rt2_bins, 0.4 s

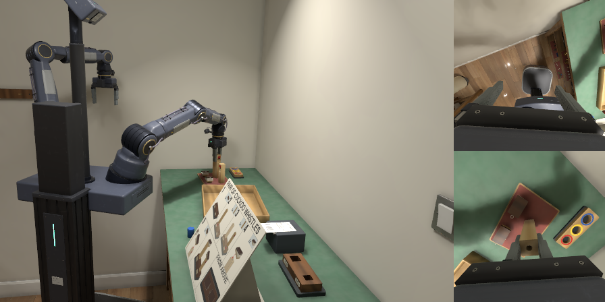R 660 -380 120, 0 1 -100, 92 -40 0, 29. L 417 156 427, 0 0 -100, 0 -100 0, 110. Base. Camera -1293 -865 671, 95 21 -24, 23 -97 4

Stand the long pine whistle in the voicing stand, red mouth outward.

0 128 128 142 127 128 127 210 128 128 128 128 128 128 0 128 128 128
